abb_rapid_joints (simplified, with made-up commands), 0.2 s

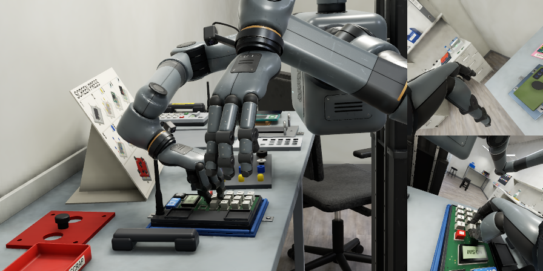R joints 79 21 -78 88 136 -71 -73, 331 149 42, -33 3 -94, -78 56 29, 0, tips 16 35 124, 25 59 125, 6 44 69, -13 41 62. L joints -42 61 64 134 53 -105 61, 283 597 248, -2 2 -100, -39 -92 -1, 96, tips 17 13 122, 29 -106 123, 6 -107 125, -18 -107 121. Torso joints 636. Base. Camera 297 1381 460, 4 -97 -23, -100 -2 -6
T_ROB_R: MoveAbsJ [79.4,20.8,-78.3,88.1,135.7,-71.0,-72.9], v10, fine, tool0;
T_ROB_R: g_MoveTo 0.0;
T_ROB_R: Set_thumb [16.2,34.9,123.9];
T_ROB_R: Set_index [24.6,59.2,125.4];
T_ROB_R: Set_middle [5.6,43.7,68.6];
T_ROB_R: Set_ring [-13.3,41.1,61.6];
T_ROB_L: MoveAbsJ [-41.9,60.9,64.5,133.6,53.1,-105.5,61.4], v10, fine, tool0;
T_ROB_L: g_MoveTo 96.0;
T_ROB_L: Set_thumb [16.9,12.6,122.0];
T_ROB_L: Set_index [29.1,-106.0,123.5];
T_ROB_L: Set_middle [5.6,-106.9,124.6];
T_ROB_L: Set_ring [-18.0,-107.0,121.0];
Set_torso [635.6];
Set_base [0.0,0.0,0.0];

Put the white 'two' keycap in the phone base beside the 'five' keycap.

T_ROB_R: MoveAbsJ [79.0,22.0,-78.4,89.4,135.8,-69.5,-74.4], v30, fine, tool0;
T_ROB_R: Set_thumb [17.2,35.9,123.9];
T_ROB_R: Set_index [24.6,58.2,125.4];
T_ROB_R: Set_middle [5.6,43.7,68.5];
T_ROB_R: Set_ring [-13.2,41.2,61.6];
T_ROB_L: MoveAbsJ [-42.0,60.9,64.4,133.5,53.0,-105.3,61.3], v10, fine, tool0;
T_ROB_L: Set_thumb [16.8,12.6,122.0];
